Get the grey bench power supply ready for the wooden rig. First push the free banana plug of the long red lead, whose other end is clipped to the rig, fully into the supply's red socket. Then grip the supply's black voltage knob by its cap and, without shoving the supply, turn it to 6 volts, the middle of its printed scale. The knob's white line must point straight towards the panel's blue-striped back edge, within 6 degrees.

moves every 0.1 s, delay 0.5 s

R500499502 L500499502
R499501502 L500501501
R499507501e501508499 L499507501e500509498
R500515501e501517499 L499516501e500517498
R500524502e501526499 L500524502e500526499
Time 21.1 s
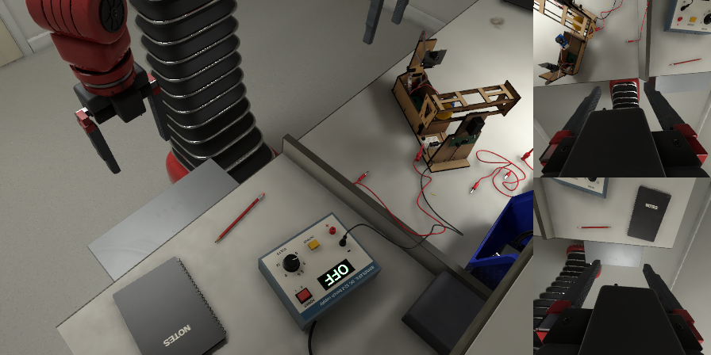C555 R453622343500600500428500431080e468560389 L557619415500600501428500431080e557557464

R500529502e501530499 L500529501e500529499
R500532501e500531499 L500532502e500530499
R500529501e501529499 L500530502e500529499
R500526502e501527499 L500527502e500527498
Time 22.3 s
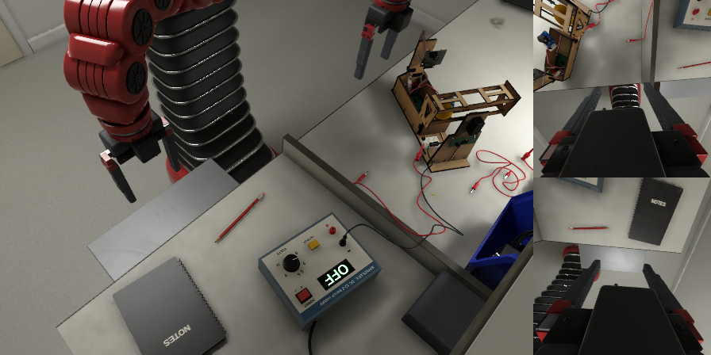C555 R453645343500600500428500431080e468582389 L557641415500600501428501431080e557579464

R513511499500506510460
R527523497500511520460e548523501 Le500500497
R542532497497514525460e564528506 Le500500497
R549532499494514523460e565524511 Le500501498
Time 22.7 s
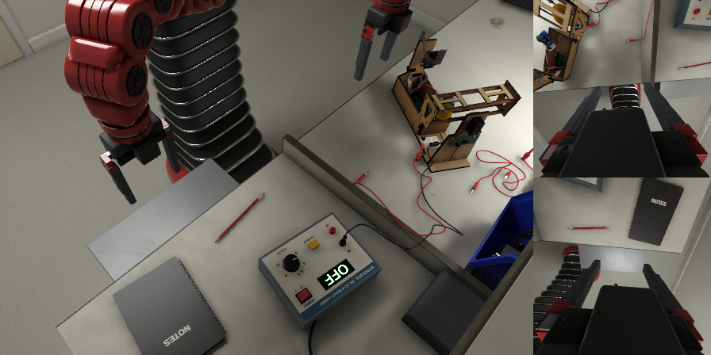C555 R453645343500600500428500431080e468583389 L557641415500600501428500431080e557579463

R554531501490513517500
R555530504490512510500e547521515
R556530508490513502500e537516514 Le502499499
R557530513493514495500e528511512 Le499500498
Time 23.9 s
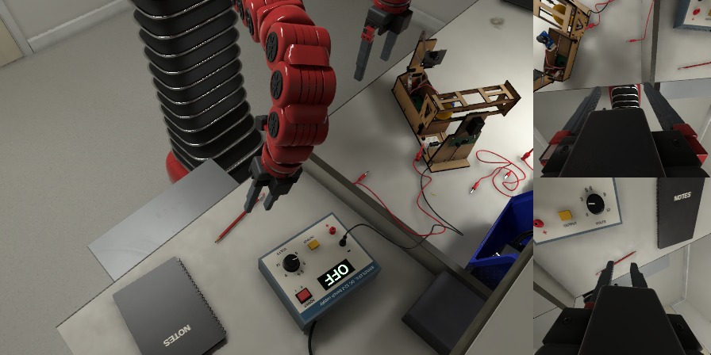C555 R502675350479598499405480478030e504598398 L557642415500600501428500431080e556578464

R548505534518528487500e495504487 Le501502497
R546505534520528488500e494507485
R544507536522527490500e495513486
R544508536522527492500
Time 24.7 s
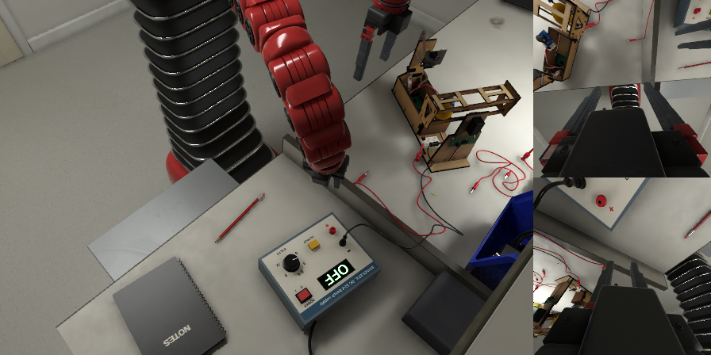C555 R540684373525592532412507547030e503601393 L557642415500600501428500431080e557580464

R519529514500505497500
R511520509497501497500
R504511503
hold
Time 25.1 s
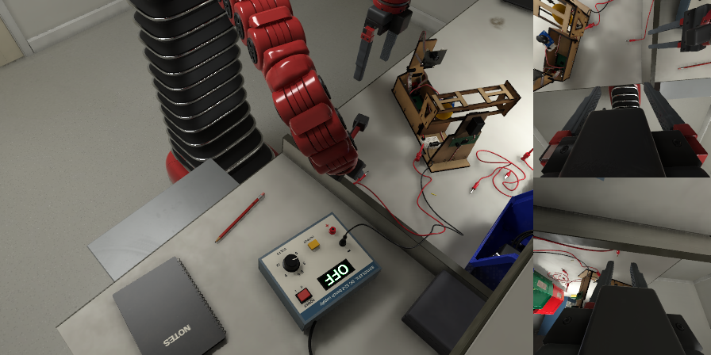C555 R556693386539581544429497570030e505611392 L557641415500600501428500431080e557580463

hold
hold
hold
hold
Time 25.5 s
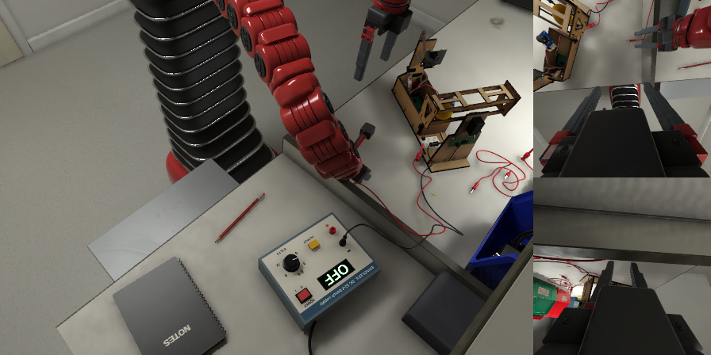C555 R561701389543580542431499573030e507617394 L557641415500600501428500431080e557580463

R499498502
R499497502
R499497502
hold
hold
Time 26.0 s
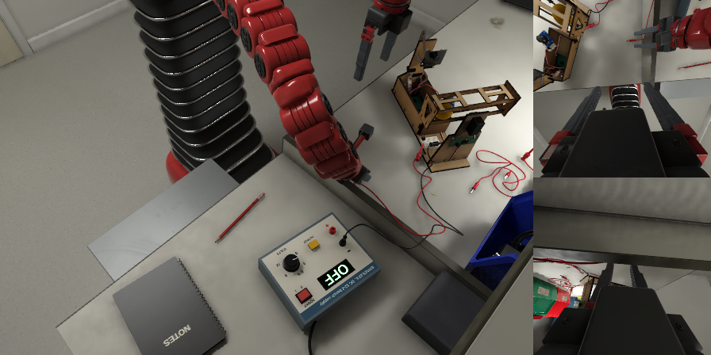C555 R561702389544580541431500573030e507617394 L557641415500600501428500431080e557580463

R501507502
R503514503
R504517504
R504514504500499500500
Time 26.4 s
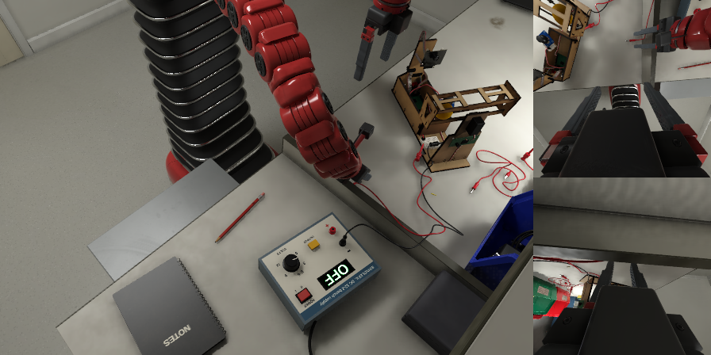C555 R561701390544580541431500573030e508616394 L557641415500600501428500431080e557580463

R503510504
R501506502
R500502502
hold
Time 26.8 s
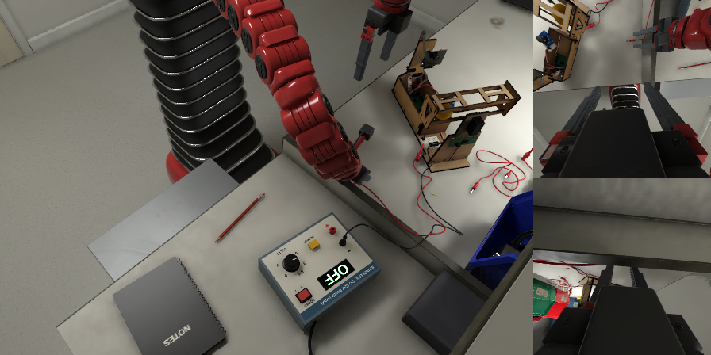C555 R562705390543580542431500572030e508622395 L557641415500600501428500431080e557580463

R499500501
R499500501500501500470
hold
hold
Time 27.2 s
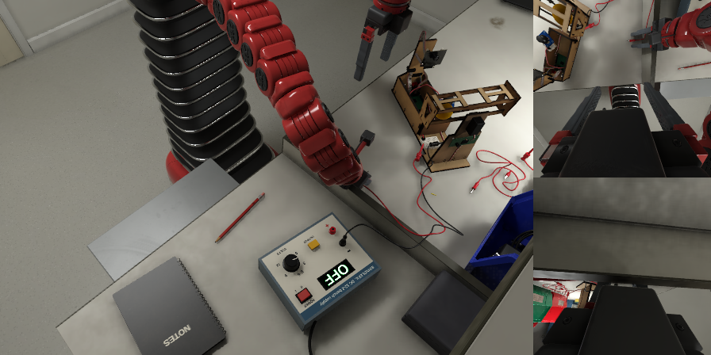C555 R563709391543580542430499572030e508627396 L557641415500600501428500431080e557580463

hold
hold
hold
hold
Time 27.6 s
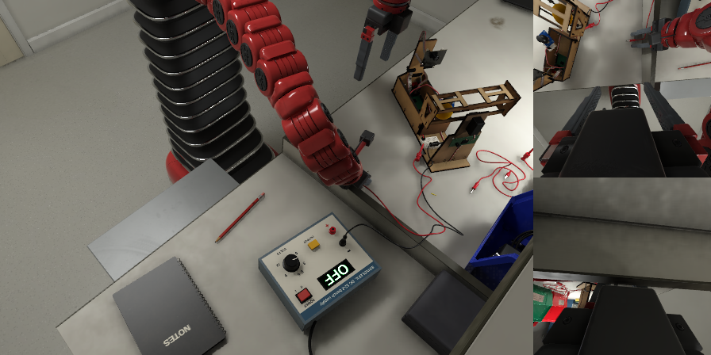C555 R563709391544580542431500572022e508627396 L557641415500600501428500431080e557580463

hold
Re498511501
Re496515504
Re495518506
Re495518505
R499500502499500500500e495517505
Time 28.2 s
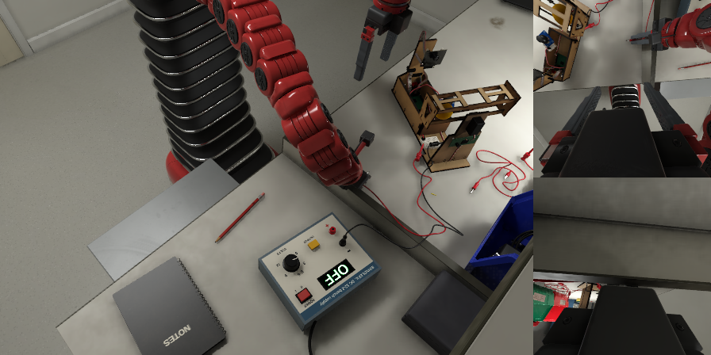C555 R563709391544580542431500572008e507627396 L557641415500600501428500431080e557580463

R499489498496496500500e499501504
R501474493491492499500
R499461485484488499500
R495458478478485500500
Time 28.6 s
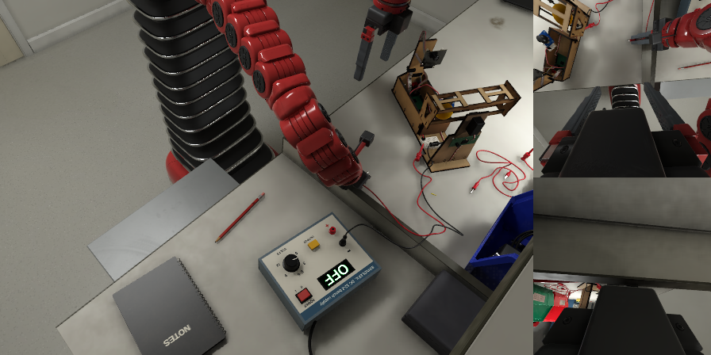C555 R563709390543580542431500572008e506631398 L557641415500600501428500431080e557579463

R491462474475483501500
R492467470475482500500
R493473467475482499500
R496479467475482499500
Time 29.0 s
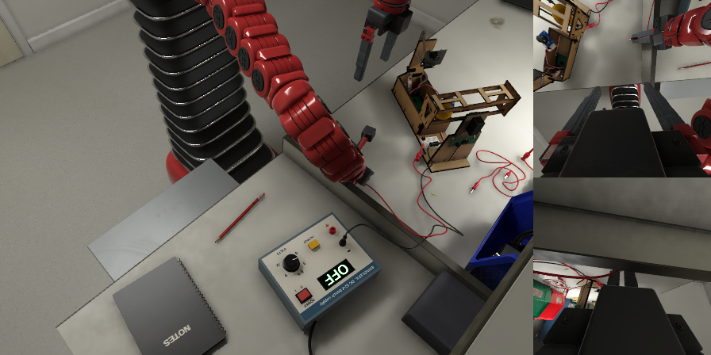C555 R563701387541583536425508566008e506631401 L557641415500600501428500431080e557579463

R499484470475481498500
R501488473476479497500
R501492475477478496500
R502496478479477494500
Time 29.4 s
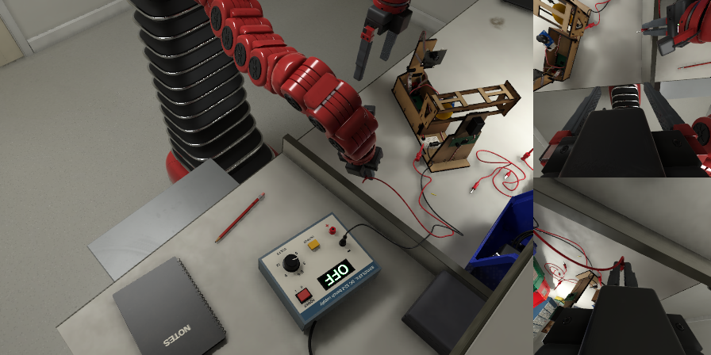C555 R561689377535592516413526542008e504629403 L557641415500600501428500431080e557579463

R501499481480477493500
R499500484481477492500
R496498485481476491500
R493496486481476490500
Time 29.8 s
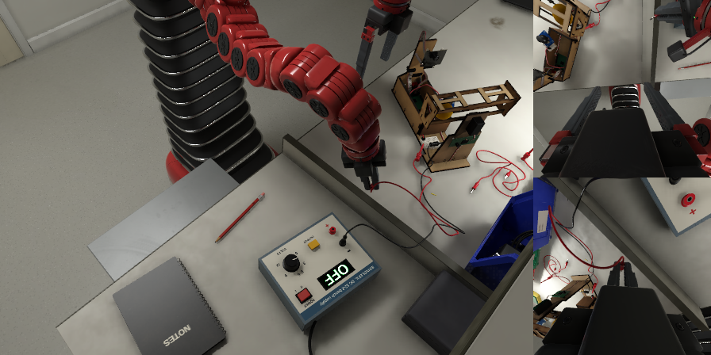C555 R561684366536593497407536509008e502630403 L557641415500600501428500431080e557579464

R488493486481477490500
R484490485480478490500
R478489485479478491500
R474488485478478494500
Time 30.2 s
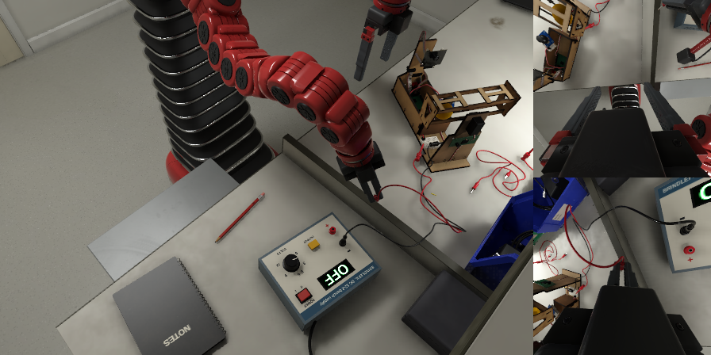C555 R561684359547587487414542472008e495637402 L557641415500600501428500431080e557579463

R470490486477479497500
R468493487476480500500
R467499489476481502500
R467504490476482503500
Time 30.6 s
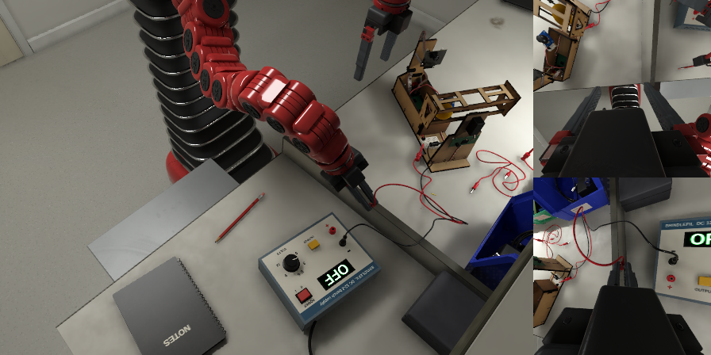C555 R556682353561577482432539438008e481645401 L557641415500600501428500431080e557579463

R474508493480489500500
R484509495485496495500
R494504496491501492500
hold
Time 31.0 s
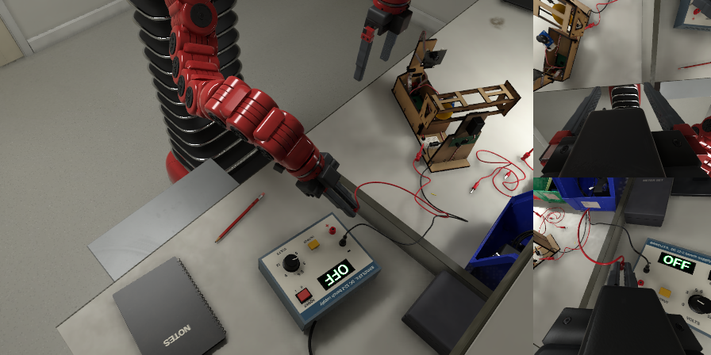C555 R544679348567570476452517414008e468649400 L557641415500600501428500431080e557579463

hold
hold
R500500502
R501501501
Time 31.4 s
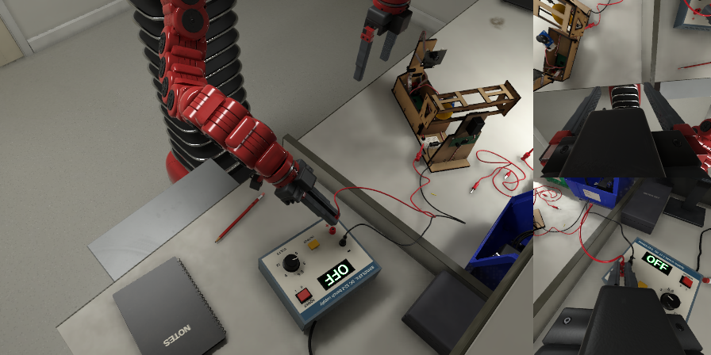C555 R537683345572562469460500408008e459656404 L557641415500600501428500431080e557579463

R502503501
R501504501
R500505501
R500505501
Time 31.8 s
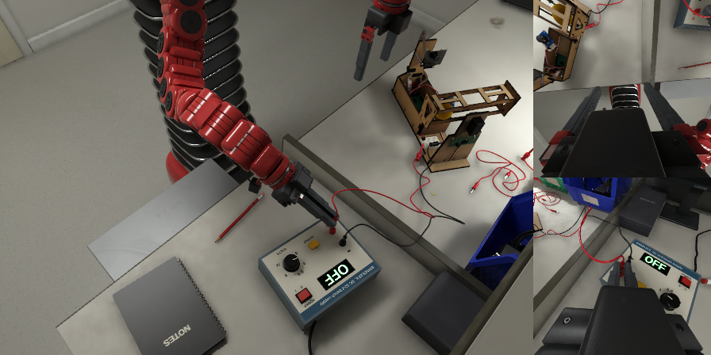C555 R537683345573560467459500409008e458658405 L557641415500600501428500431080e557579463

R500504501
R500504501500500500500
R500506501
R500507501
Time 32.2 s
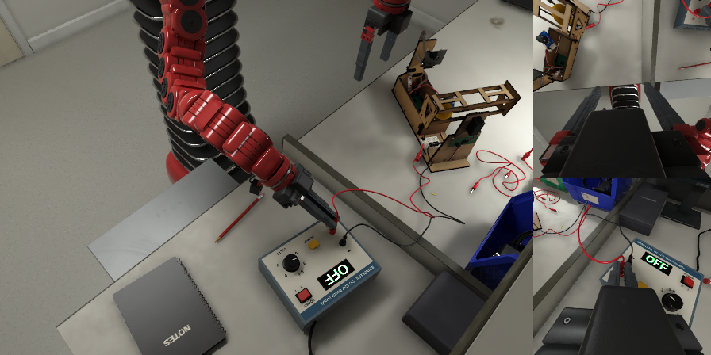C555 R538685345573560467459500409008e459658406 L557641415500600501428500431080e557579463

R500507501
R500507501
R500508501
R500510501
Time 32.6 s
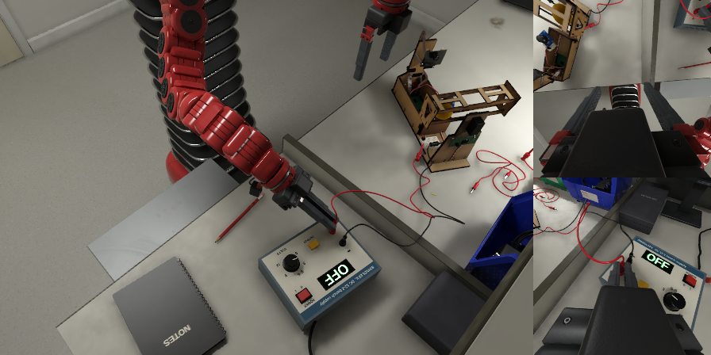C555 R537687345573560467459500409008e459659406 L557641415500600501428500431080e557579463

R500512501
R500512501
R500499500500500500500
R500499501501500501500
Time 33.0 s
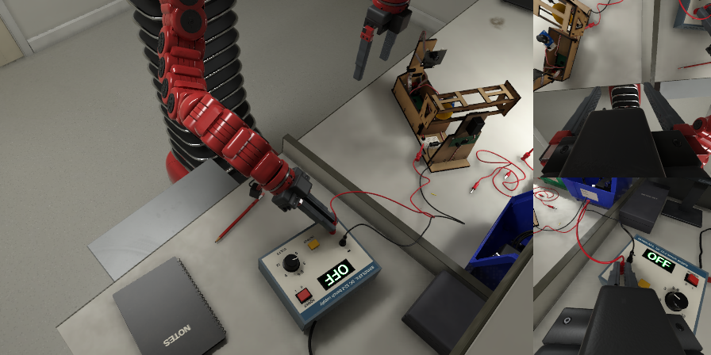C555 R537688345573559467459499409008e459660407 L557641415500600500428500431080e557579463

hold
hold
hold
hold
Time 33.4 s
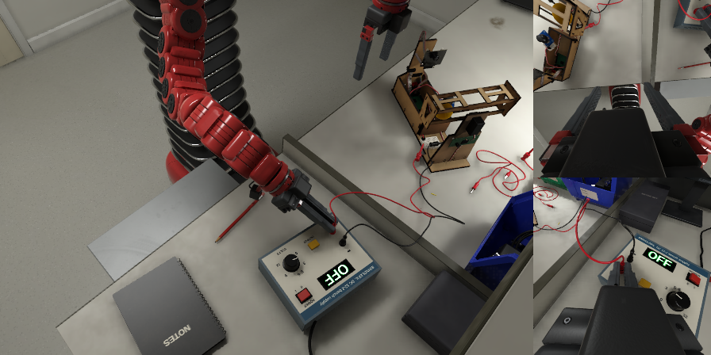C555 R537689345574559466459499409008e459661407 L557641415500600500428500431080e557579463

R500498501501500501500
R500497501
hold
hold
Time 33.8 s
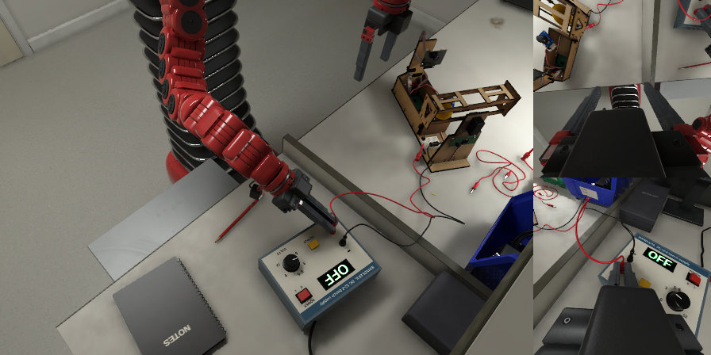C555 R537689345573560467459500409008e459661407 L557641415500600501428500431080e557579463

R500497501500500500515
R500497501500500500514
hold
hold
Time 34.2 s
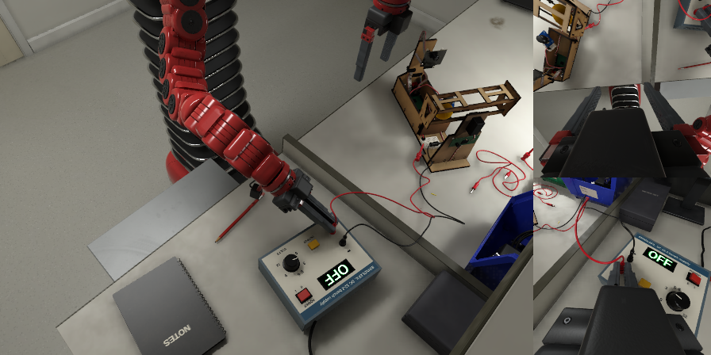C555 R538689345572561467459500409008e459660406 L557641415500600501428500431080e557579463

R498497501
R491489502
R482480501500500501527
R471475494501500504500
R464476485504500507500
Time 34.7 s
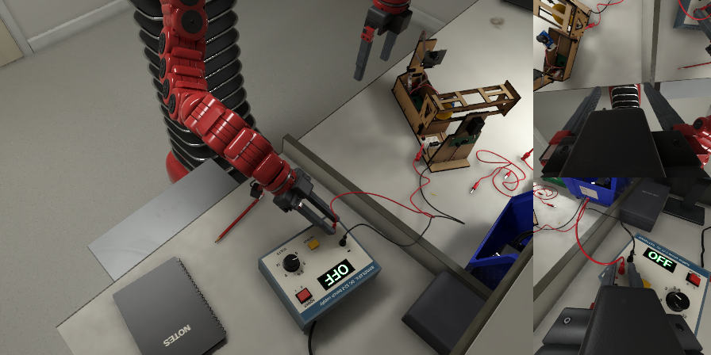C555 R538688345572561468459500409022e459660406 L557641415500600501428500431080e557579463

R460483472506500510500
R461494465507500513500
R468504462506501513500
R476514468505501512500
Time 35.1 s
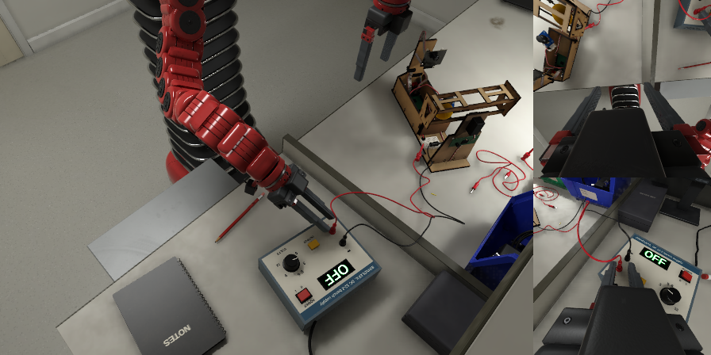C555 R532683345571562467459499409024e455657405 L557641415500600501428500431080e557579463

R487518480503501508500 L500499502
R495515490501500505500
R499510498
hold
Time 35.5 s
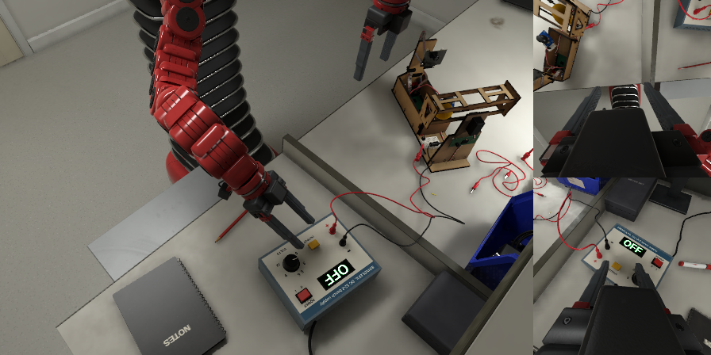C555 R519680332562573472458501409049e454645394 L557641415500600501428500431080e557579463

hold
hold
R500506501500501501500
R501513500
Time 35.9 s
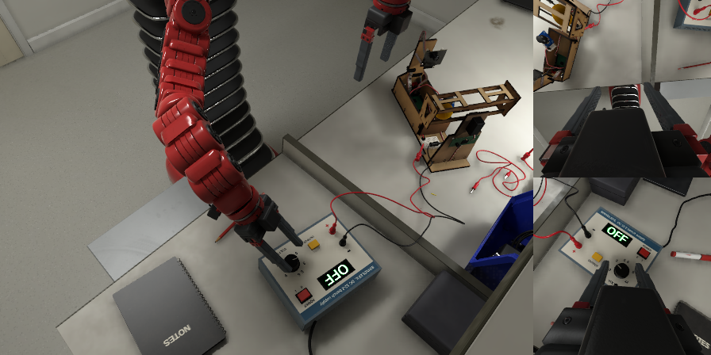C555 R515686326557578475459501409049e459642390 L557641415500600501428500431080e557579464

R501515501
R500510501
R499504501
hold
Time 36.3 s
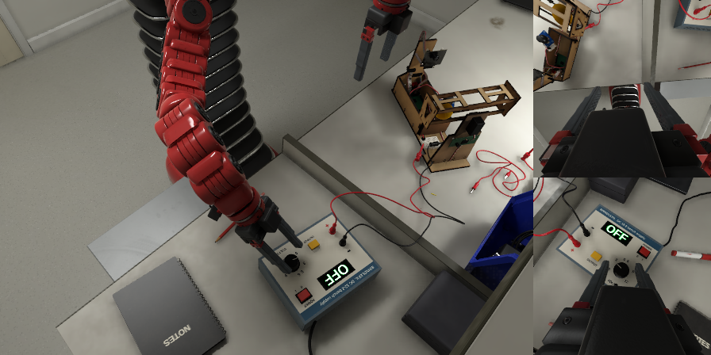C555 R515687326556579474458500409049e459642390 L557641415500600501428500431080e557579464

hold
R500499502500500500460
R500499502500500500460
R500499502500500500460
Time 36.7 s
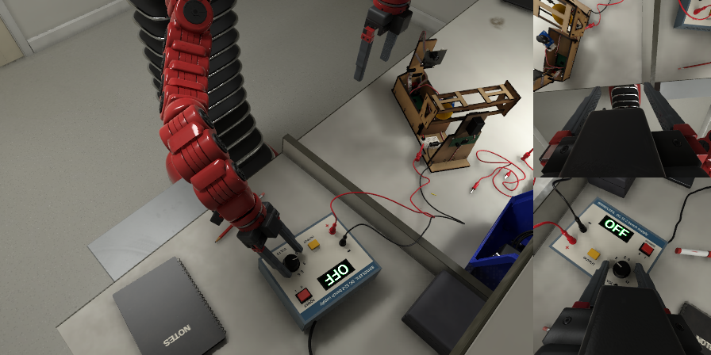C555 R515692326556579474458500409049e460644390 L557641415500600501428500431080e557579464

R500498501499501500465
hold
R500498501500502500500
R500498501500504500500
R500498501500507500500
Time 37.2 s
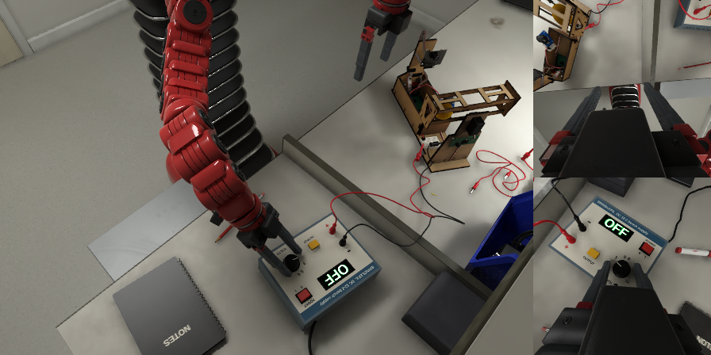C555 R515692326555579474458500409034e460644390 L557641415500600501428500431080e557579463

R500498501500509500500
R500498501500511500500
R500498501500514499500
R499499501500517499500
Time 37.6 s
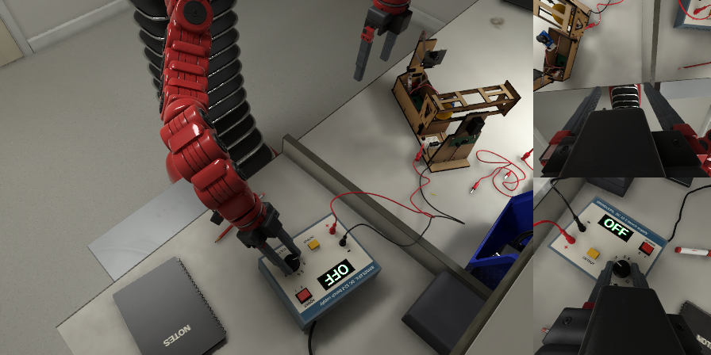C555 R515692326555579473456500410033e460645391 L557641415500600501428500431080e557579463

R499499500500519500500
R499499501500520500500
R499499501501520500500
R499499501500520500500
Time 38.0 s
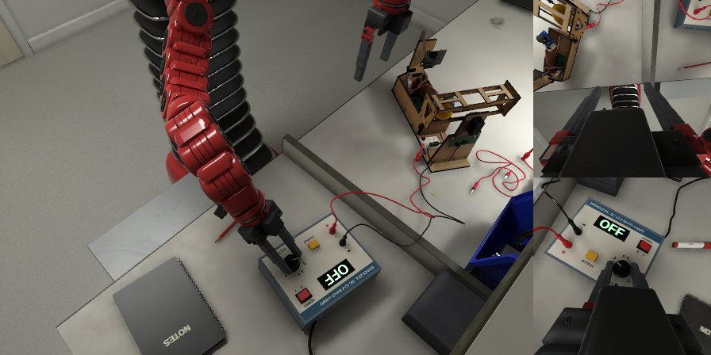C555 R515692326551579466445499416033e460647395 L557642415500600501428501431080e557579463

R499499501500520500500
R499499501500520500500
R499499501501520500500
R499499501500521500500
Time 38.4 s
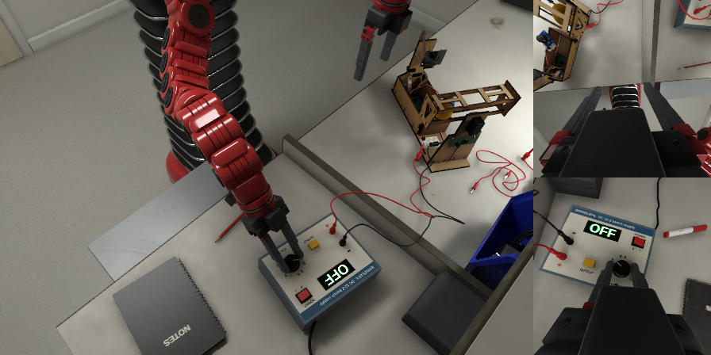C555 R515692326541579454426499432033e462649399 L557642415500600501428500431080e557579463

R499499501500521500500e524494507 Le500500498
R499499501500521500500
R499499501500520499500
R499500501501520500500
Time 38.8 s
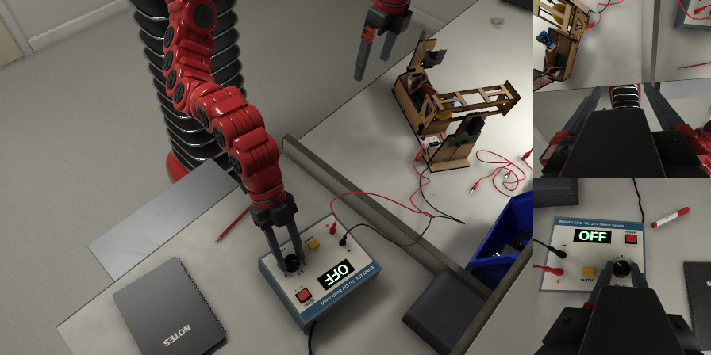C555 R515691326528579445411499454033e467649402 L557641415500600501428500431080e557579463

R499500501500520500500
R499500501500521500500
R499500501500520499500
R499500501501518500500
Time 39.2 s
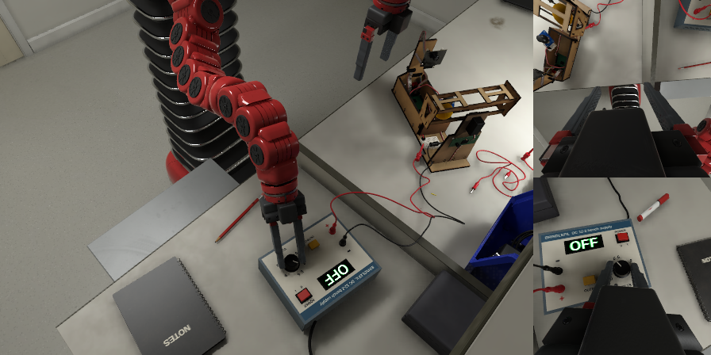C555 R515691325512579440402499479033e476647405 L557641416500600500428500431080e557579463

R499500501500515500500
R499500501500512500500
R499500501500509500500
hold
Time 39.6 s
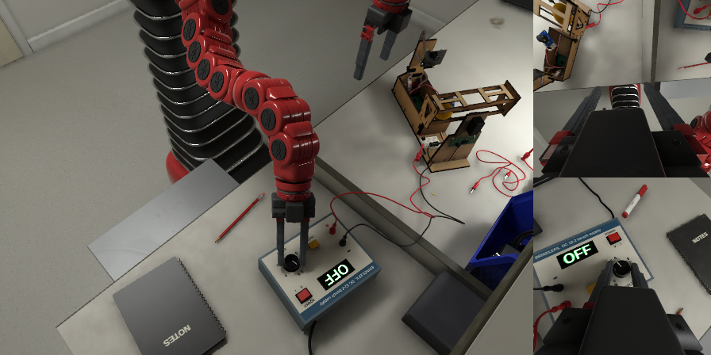C555 R514691325496579438400499505033e489644407 L557641416500600500428500431080e557579463

R500500501
hold
hold
hold
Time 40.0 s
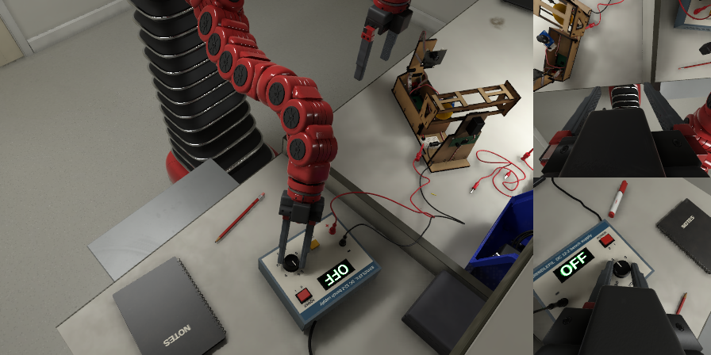C555 R514691325485579440403499524032e498640408 L557641415500600500428500431080e557579463

R500500501500500500520
hold
hold
hold
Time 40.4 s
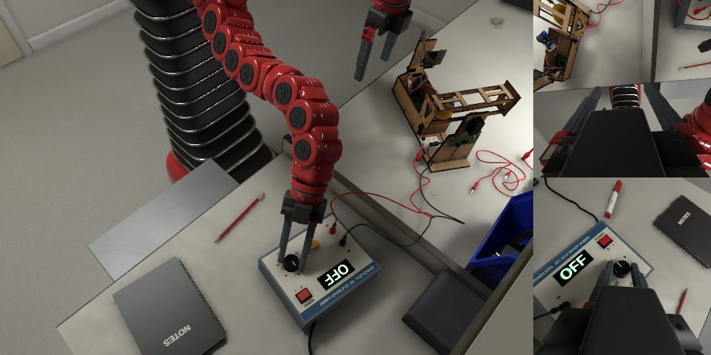C555 R514691325483579441404499527032e499640409 L557641415500600501428500431080e557579463

hold
hold
R499496502
R501487506500499500500
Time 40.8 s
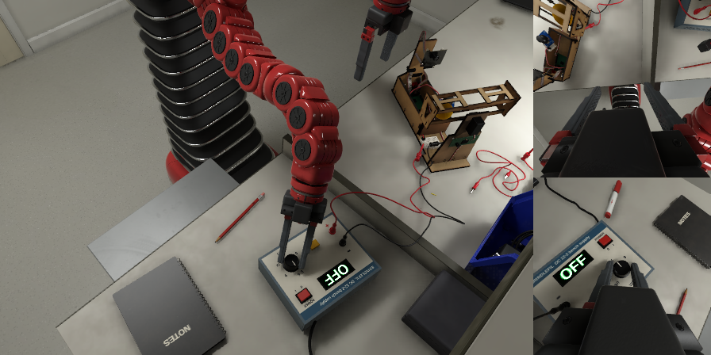C555 R514692326483579441404499527041e499640409 L557641415500600501428500431080e557579463

R502475510500498499500
R504463514500493499500
R505456517499489500500
R505454519499486500500
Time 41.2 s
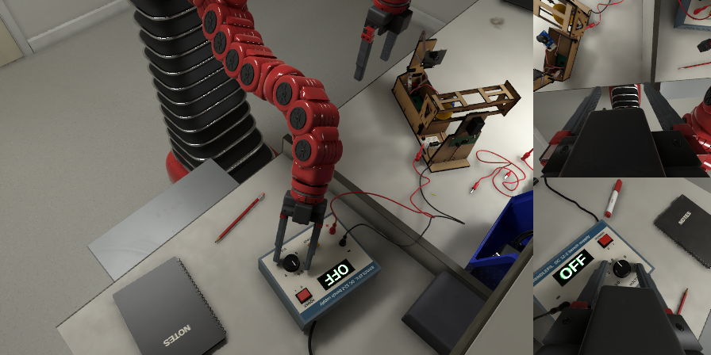C555 R514692326483579441404499527052e499640409 L557641415500600501428500431080e557579464

R506456519499487500500
R504466515500491501500
R503476510500495501500
R501487506
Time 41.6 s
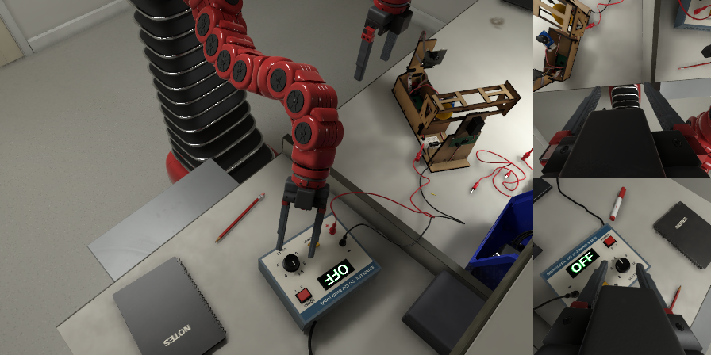C555 R516680330488578439402500519052e492639409 L557641415500600501428500431080e557579463

hold
R499498502501500500500
R499499501
hold
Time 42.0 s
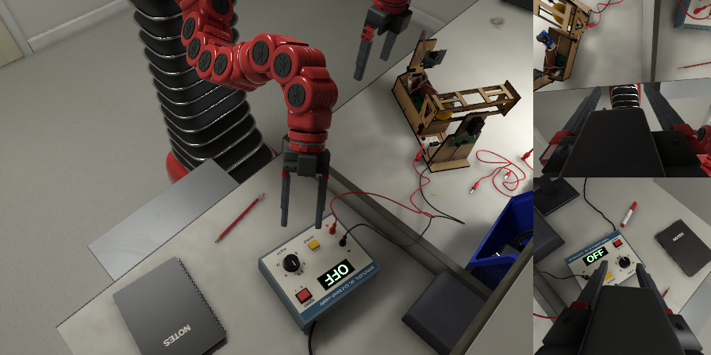C555 R518667336496577437400500506052e486635408 L557641415500600501428500431080e557579463

hold
hold
hold
hold
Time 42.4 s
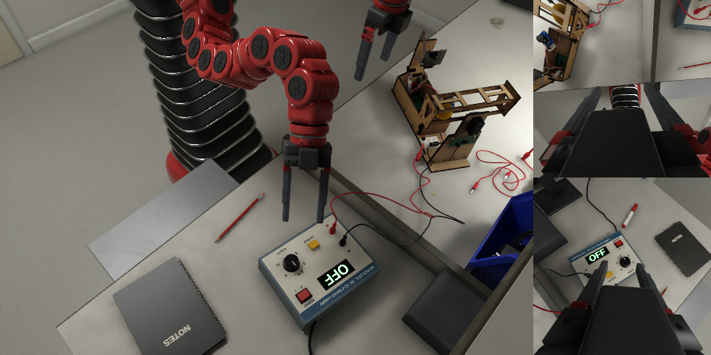C555 R518665336497578437400500506052e486634407 L557641415500600501428500431080e557579463

hold
R499499501
hold
hold
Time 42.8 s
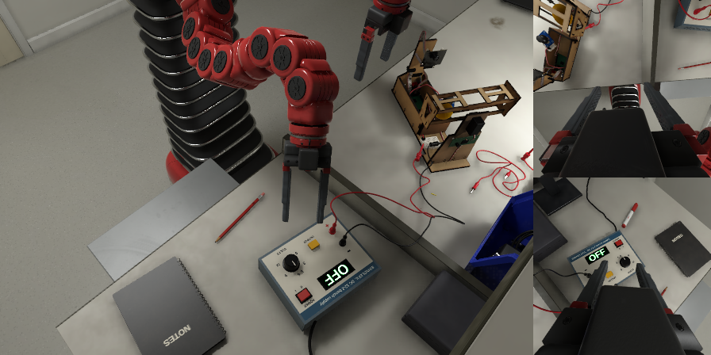C555 R518665336496578437400500506052e486634407 L557641415500600501428500431080e557579463

hold
hold
hold
hold
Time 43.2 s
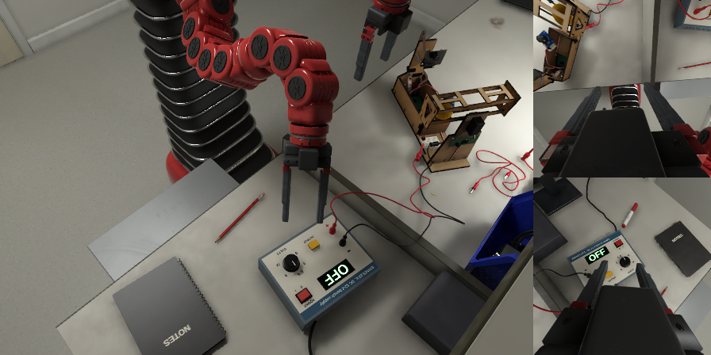C555 R518666336496578437400500506052e486634407 L557641415500600501428500431080e557579463

done
